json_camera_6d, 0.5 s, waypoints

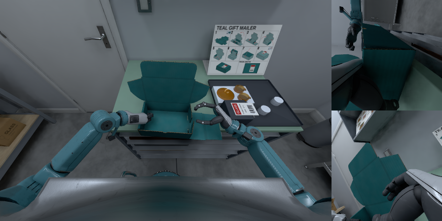R 145 18 496, -99 7 14, -3 -96 29, 43, tips 15 18 124, 21 76 125, 4 76 125. L -116 31 596, 5 -13 99, -100 -1 5, 26, tips 15 -27 124, 21 -68 125, 4 -68 125. Base. Head 0 56. Camera 541, 0 -56 -83
{"right": {"position": [0.145, 0.018, 0.496], "rotation": [-0.153, -0.283, -0.947, -0.032, -0.956, 0.291], "gripper": 0.043, "thumb": [0.015, 0.018, 0.124], "index": [0.021, 0.076, 0.125], "middle": [0.004, 0.076, 0.125]}, "left": {"position": [-0.116, 0.031, 0.596], "rotation": [-0.008, 0.992, 0.130, -0.999, -0.015, 0.051], "gripper": 0.026, "thumb": [0.015, -0.027, 0.124], "index": [0.021, -0.068, 0.125], "middle": [0.004, -0.068, 0.125]}, "base": [0.000, 0.000, 0.000], "head": [0.001, 0.980]}

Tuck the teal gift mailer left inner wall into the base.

{"right": {"position": [0.150, 0.022, 0.493], "rotation": [-0.227, -0.151, -0.962, -0.081, -0.982, 0.173], "gripper": 0.043, "thumb": [0.015, 0.018, 0.124], "index": [0.021, 0.076, 0.125], "middle": [0.004, 0.076, 0.125]}, "left": {"position": [-0.113, 0.018, 0.576], "rotation": [-0.014, 0.995, 0.100, -0.997, -0.022, 0.075], "gripper": 0.032, "thumb": [0.015, -0.024, 0.125], "index": [0.021, -0.070, 0.126], "middle": [0.004, -0.070, 0.125]}, "base": [0.000, 0.000, 0.000], "head": [0.004, 0.978]}
